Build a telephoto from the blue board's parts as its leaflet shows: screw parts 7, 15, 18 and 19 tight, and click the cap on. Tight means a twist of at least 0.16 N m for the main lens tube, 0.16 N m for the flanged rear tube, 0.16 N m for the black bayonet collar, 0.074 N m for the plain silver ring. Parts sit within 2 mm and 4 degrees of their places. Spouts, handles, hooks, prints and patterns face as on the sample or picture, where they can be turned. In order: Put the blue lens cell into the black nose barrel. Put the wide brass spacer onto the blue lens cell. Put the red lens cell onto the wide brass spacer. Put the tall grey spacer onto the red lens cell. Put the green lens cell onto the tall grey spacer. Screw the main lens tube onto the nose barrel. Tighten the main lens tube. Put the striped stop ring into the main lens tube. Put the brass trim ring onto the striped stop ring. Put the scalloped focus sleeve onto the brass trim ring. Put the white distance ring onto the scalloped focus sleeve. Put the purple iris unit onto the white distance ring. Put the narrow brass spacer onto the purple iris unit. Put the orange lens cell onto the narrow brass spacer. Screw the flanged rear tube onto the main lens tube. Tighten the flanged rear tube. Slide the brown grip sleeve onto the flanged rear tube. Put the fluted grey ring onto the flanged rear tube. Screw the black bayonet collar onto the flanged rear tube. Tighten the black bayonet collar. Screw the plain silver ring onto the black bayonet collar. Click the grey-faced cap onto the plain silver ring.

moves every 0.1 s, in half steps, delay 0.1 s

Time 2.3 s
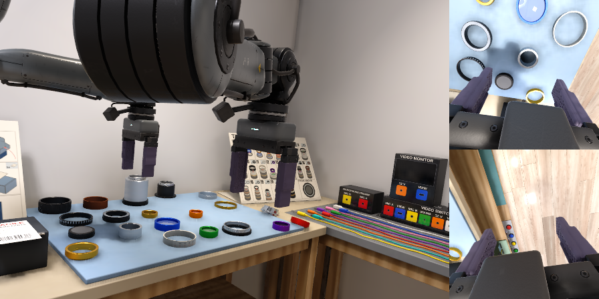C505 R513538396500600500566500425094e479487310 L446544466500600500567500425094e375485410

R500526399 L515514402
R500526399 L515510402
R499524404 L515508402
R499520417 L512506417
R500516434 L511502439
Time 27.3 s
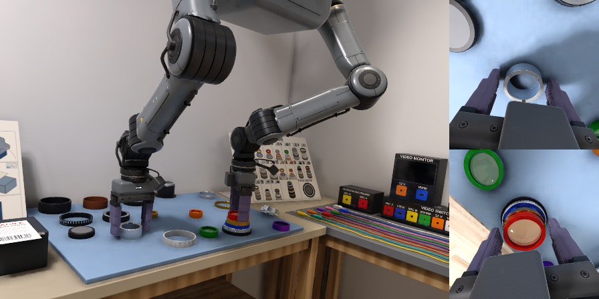C505 R513572496500600500476500597073e587475490 L444580467500600500575500567072e484477401

hold
hold
hold
hold
hold
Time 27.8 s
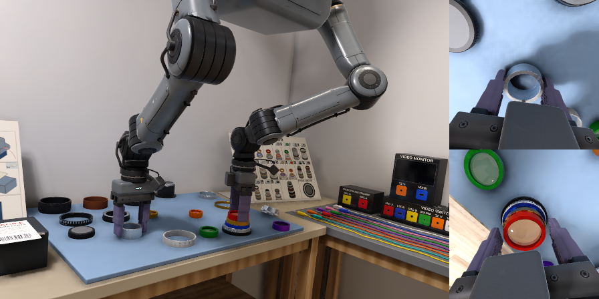C505 R513572496500600500476500597073e587475490 L444580467500600500575500567055e484477401

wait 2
R501482502500504500500 L514490505500504500500
R499464506500510500500 L530478512500508500500
R496452528500514500500 L554472524500512500500
R492452555500518500494 L576468533500516500500
R491472583500520500500 L591466539500518500500
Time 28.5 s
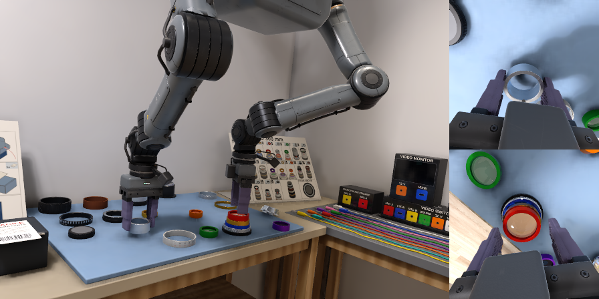C505 R512564500500600500484500599073e588475492 L453575471500600500579500561055e480475397

R487498598500520500500e481512507 L593470539500518500500
R485518605502520499500e467512493 L592472540499518498500
R485530602500520500500 L593474539499518498500
R487540598500520500500 L596476539500516500500
R491542590500520500500 L599480540500516500500
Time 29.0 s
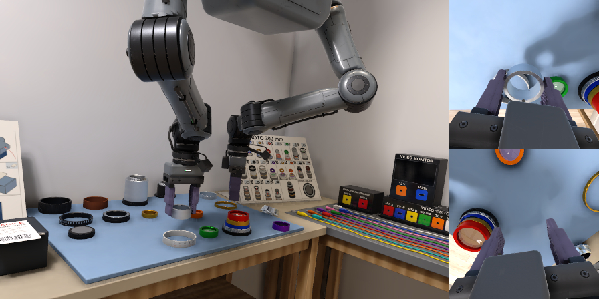C505 R509567527500600500503500600067e578479491 L479567482499600500588500547055e464481403

R493538566500516500500 L596482539499518498500
R495530539500512500500 L599482540499518498500
R498516517 L598488538499514498500
L589494537502510499500
L569504527502506499500
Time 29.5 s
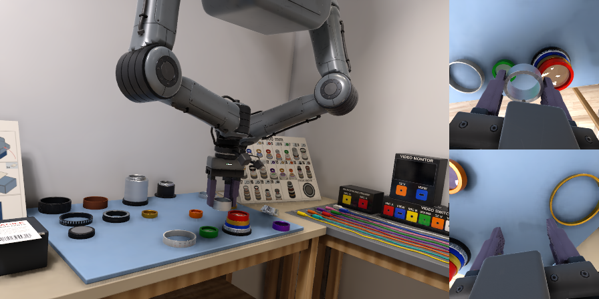C505 R507574540500600499514501599067e569481490 L505563493499600500594501534055e462488424

L541512517
L518510507
L506504501
hold
hold
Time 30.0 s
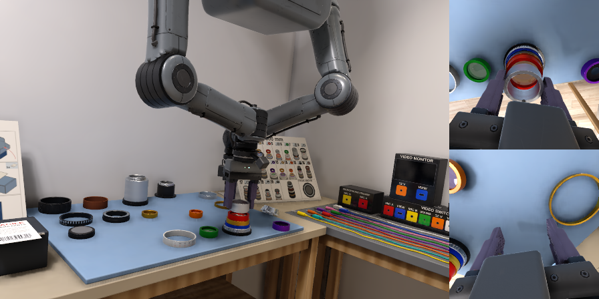C505 R507574539500600499514501599067e569481490 L513565496500600500595500532055e467488427

L500502503
L500504503
L500506503
L498506501
L500510500
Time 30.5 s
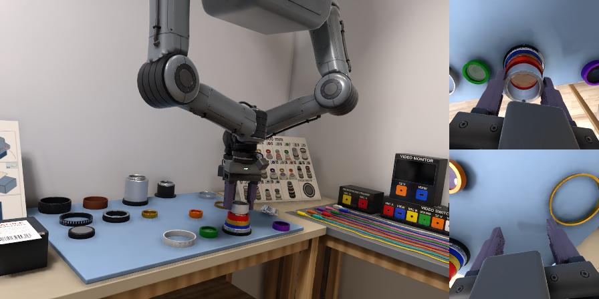C505 R507574539500600499514500599067e569481490 L513566496500600500595500532055e468488427

L502512499500500500513
L502508499
L498504501
hold
L500500500
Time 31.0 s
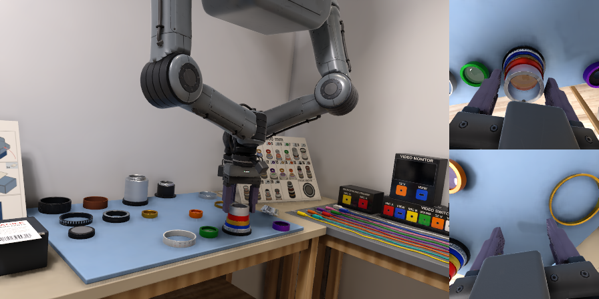C505 R507574539500600499514500599067e569481490 L513568496500600500595500532068e469488426

hold
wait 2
L500480500500496500524
R499498498 L498458497500492500500
R496492488 L487438480500488500500
R494486472 L479428456500484500500
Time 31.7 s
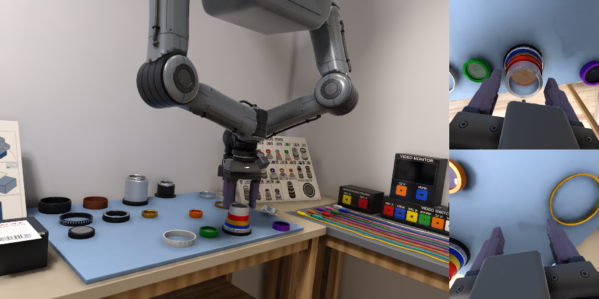C505 R507574539500600500514500599067e570481490 L512562496500600501593500536081e462489428

R486482443 L468444426497482500500
R480482419e515492491 L459472408497482500500
R479488405e508492484 L456496400498482501500
R477492402e502492483 L455510399500482500500
R478494403502500499500e495492481 L457522402500484500500e493456366
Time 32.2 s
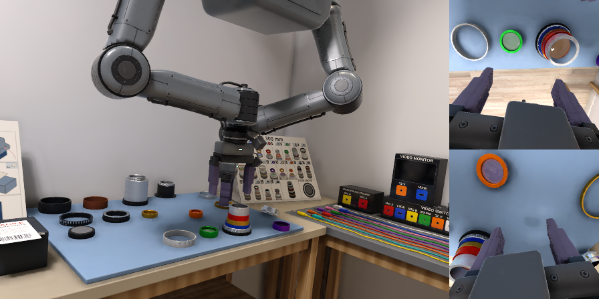C505 R503570520500600500514500599067e573479487 L502553474500600500586500551092e442484417

R479496400 L457530399498484501500e506440357
R477500402500500500500 L457536405500482500500e507430368
R477504404e484494479 L458540406500484500500
R478510406e485500494 L457544409500488500500
R480516415e485506507 L461546417502490499500
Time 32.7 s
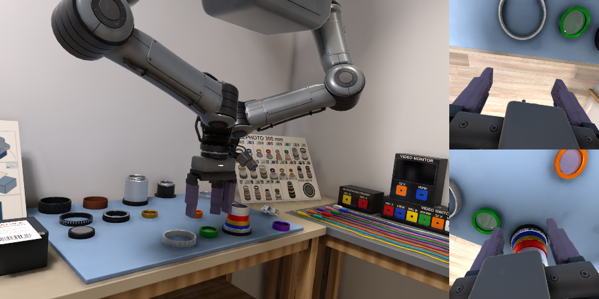C505 R496570493500600500514500599067e569477482 L490562447500600499577501564092e441466385

R485522438e486506505 L471540436
R492522466e489506506 L482528461500498500500
R499514488e496504505 L493516485
hold
hold
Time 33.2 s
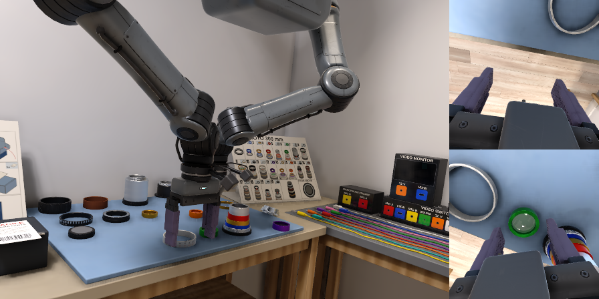C505 R494574481500600501514499599067e567478484 L484570435500600500575500567092e439461381

hold
R498512501
R497524500
R497528500
R498524501e496506511
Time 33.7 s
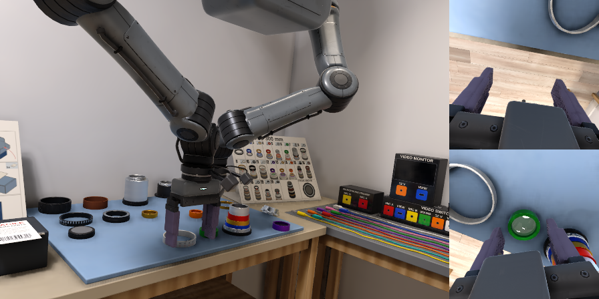C505 R493578481500600500514500599067e565479483 L485570435500600500575500567092e439461381

R501514502e500506513
R501506502
hold
R499500498500500500470
hold
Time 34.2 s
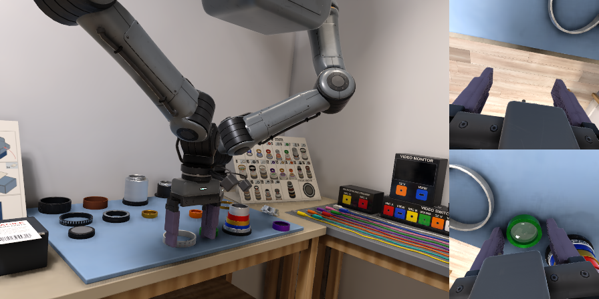C505 R493581481500600500514500599067e565479485 L485570435500600500575500567092e439461381

hold
hold
hold
hold
hold
hold
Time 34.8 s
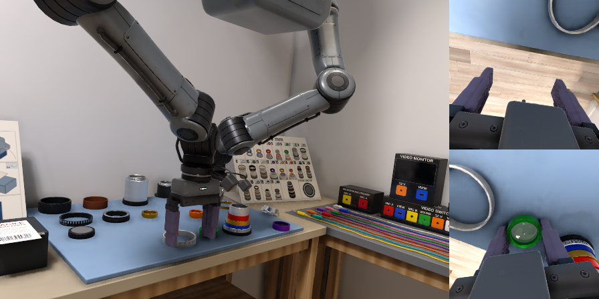C505 R493581481500600500514500599050e565479485 L485570435500600500575500567092e439461381

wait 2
R501482502
R502462503 L497500502
R509436508 L492498516
R518416514 L483494533
R535414526 L471490560
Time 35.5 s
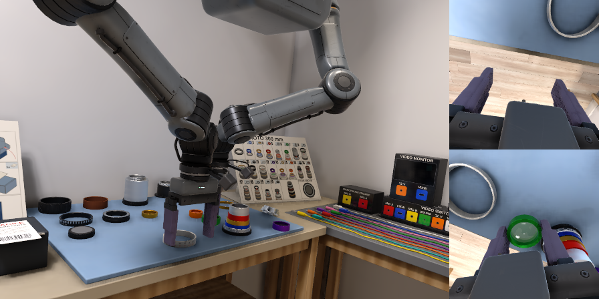C505 R495567483500600500514500599050e570479487 L483569439500600500575500567092e439461382

R552428538 L460488582
R568458551 L455486593
R573490555 L454486594
R557512542 L454486591
R534520524 L453486592
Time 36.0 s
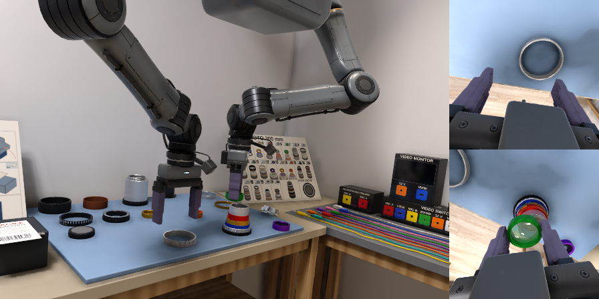C505 R511558495500600500514500599050e587477495 L471565463500600500575500566092e443468387

R514514512 L451486591
L453486592
L453486592
L453486592
L454486594
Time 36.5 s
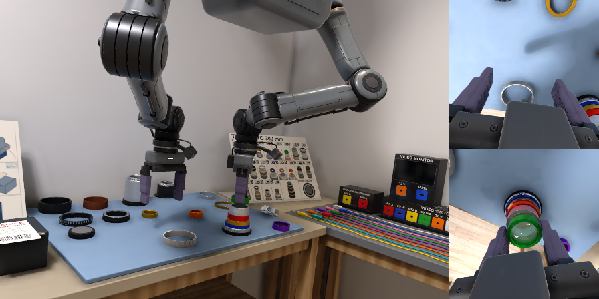C505 R513560496500600500514500599050e589476496 L457562488500600500575500567092e460481403

L454486594
L453488592
L451488594
L452486595
L454486594
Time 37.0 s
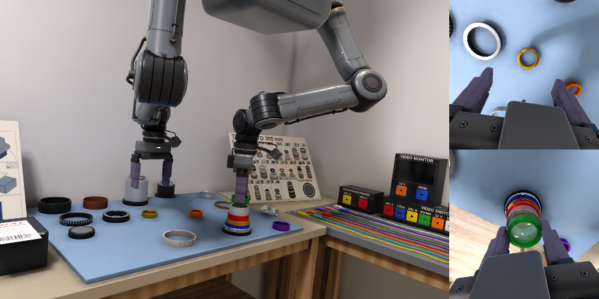C505 R513560496500600500514500599050e589476496 L445558514500600500575500566092e463489428

L453488592
L453490592
L453490592
L456492587
L466498567
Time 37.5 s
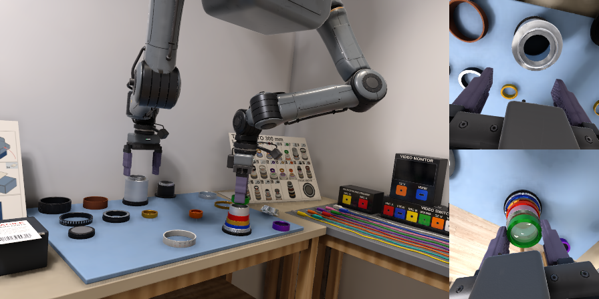C505 R513560496500600500514500599050e589476496 L432555540500600499575500566092e455488454

L478502540
L491502517
hold
hold
hold
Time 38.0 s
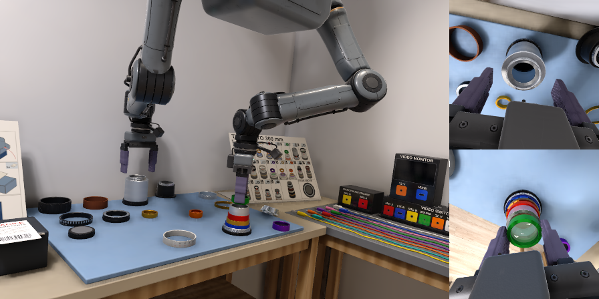C505 R513560496500600500514500599050e589476496 L429556545500600500575500566092e453487460

hold
hold
R499504498 L498514501
R499510498 L497526502
R499514498 L497538502
R499514498498500501513 L498544501
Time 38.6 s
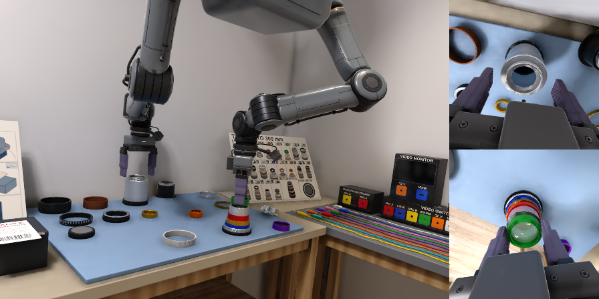C505 R513562496500600500514500599050e589476495 L429561546500600500575500567092e451486461

L500538500
R500502500500500500500 L500526500
L500512500
hold
L500500500
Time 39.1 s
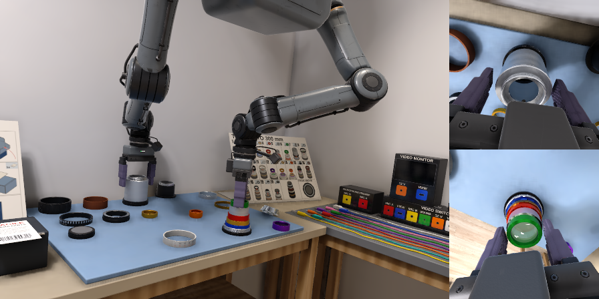C505 R513563496500600500514500599063e589476494 L428567546500600500575500566092e449486462

L500500500500500500470
hold
L501502502
hold
hold
hold
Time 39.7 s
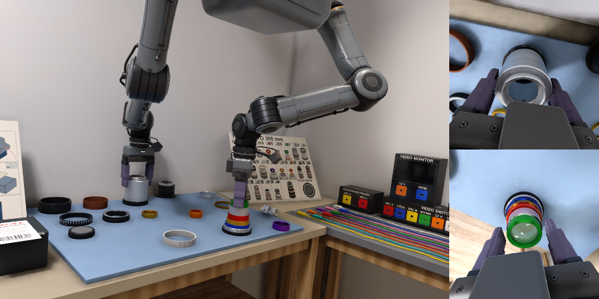C505 R513563496500600500514500599063e589476494 L429567546500600500575500566076e449486463

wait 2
R500486500500506500531
R496470505500510500500
R482462522500516500500
R462462539500520500500e452522497
R449476562500522500500e435524487
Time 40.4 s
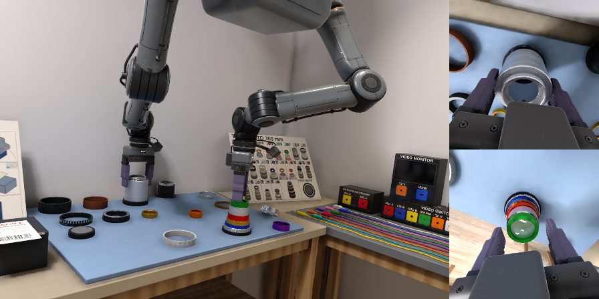C505 R510557499500600500524500597079e584478495 L429567546500600500575500566076e449486463

R447496576500524500500e431526503 Le492498499
R455512585502524499500e445524520
R463520589502522499500e458520527
R475526592500522500500
R484530593500522500500
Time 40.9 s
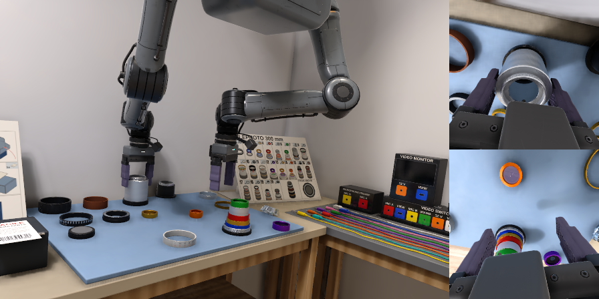C505 R498558521500600500544500590094e570484498 L429567546500600500575500566076e448485463

R495534592500522500500
R503536592500522500500
R514540590501522502500
R520540588501524502500
R530540581502524499500e466504506
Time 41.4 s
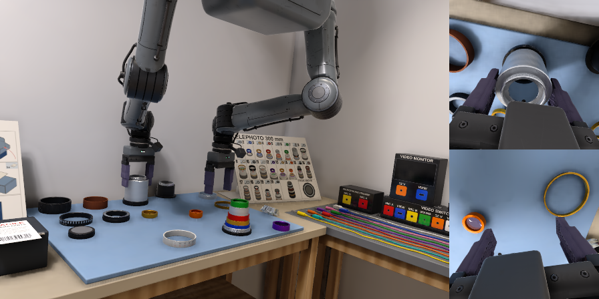C505 R498568547500600500563500578094e557484494 L429567546500600500575500567076e448485463

R533538576502522499500e487508520
R530532555501518502500e497506515
R520522533501512502500
R509512511
R500504503500502500500
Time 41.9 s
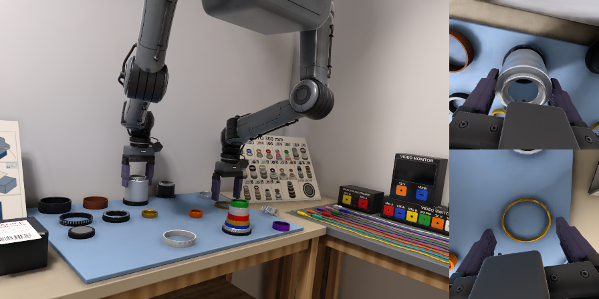C505 R505576561500600500575500567094e554485497 L429567546500600500575500566076e448485463

R500500500
hold
R502498499
R507490499
R516480498
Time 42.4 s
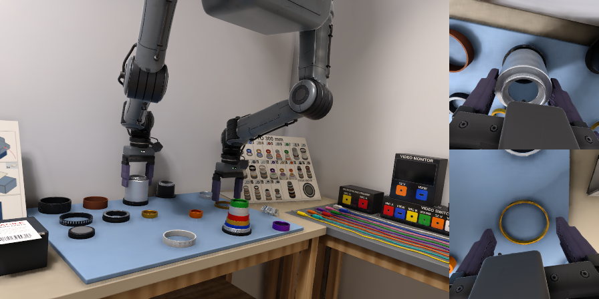C505 R506576561500600500575500566094e555485497 L429567546500600500575500567076e448485463

R528470496
R532466496
R526478495
R516494498
hold
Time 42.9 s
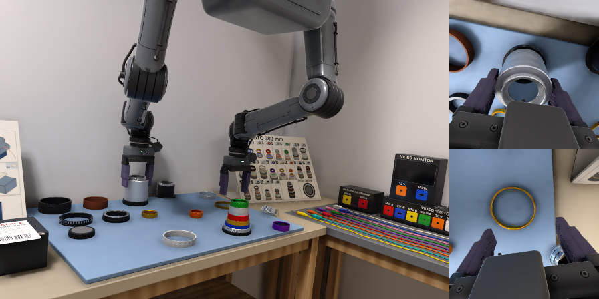C505 R512569560500600500575500566094e561484493 L429567546500600500575500566076e448485463

R502502499
hold
hold
R498484501
R494468502
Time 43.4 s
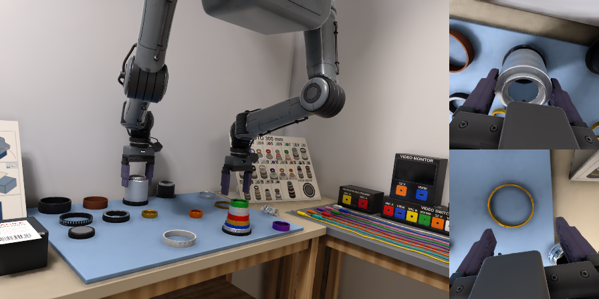C505 R513568560500600500575500566094e562484494 L429567546500600500575500566076e448485463

R482468503
R471484505
R468524507
R474558505
R482560499
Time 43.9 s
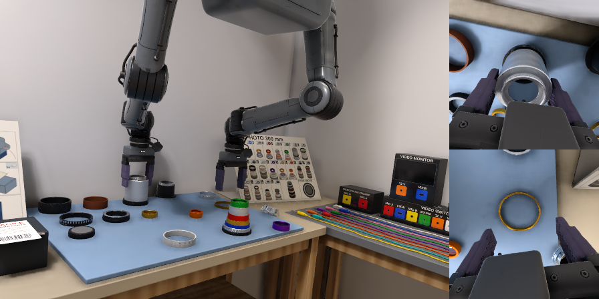C505 R506571562500600500575500566094e559486498 L429567546500600500575500566076e448485463

R493544501
R498524501
hold
hold
hold
R509490498
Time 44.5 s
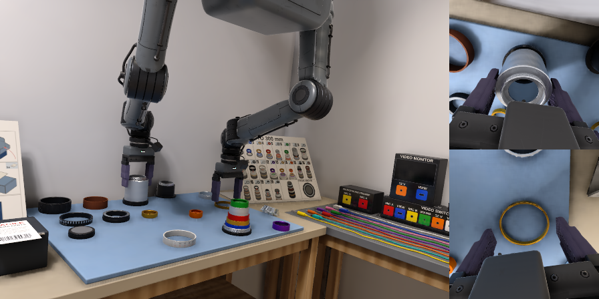C505 R505577562500600500575500566094e554486498 L429567546500600500575500566076e448485463

R516478498
R528468496
R532464496
R526478495
R516496498
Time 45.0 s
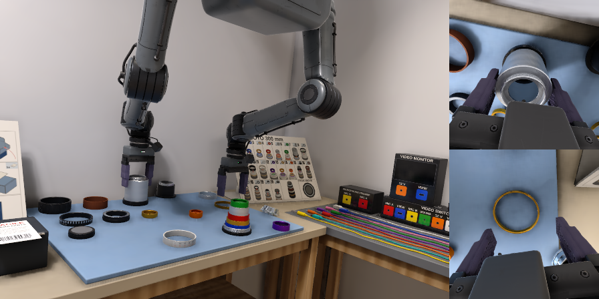C505 R511570561500600500575500566094e561484494 L429567546500600500575500567076e448485463

hold
R502502499
hold
hold
R498484501
R496468501
